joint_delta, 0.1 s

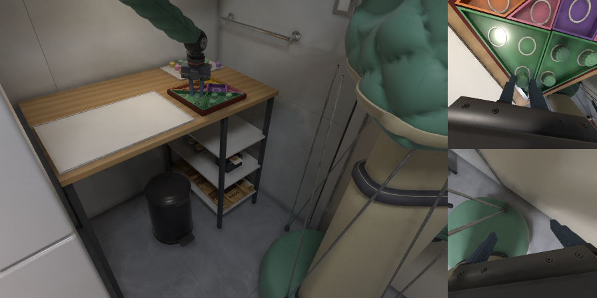R joints -50 7 -5 86 -14 -13 25, 23 -272 448, 40 -1 -92, -4 -100 -1, 110. L joints 39 93 -83 123 65 -53 34, 404 574 914, 0 0 -100, -8 -100 0, 27. Torso joints 890. Base. Camera -589 512 1405, 79 -5 -62, -3 -100 4

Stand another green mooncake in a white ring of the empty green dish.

L496492497491495505502499 B500500500
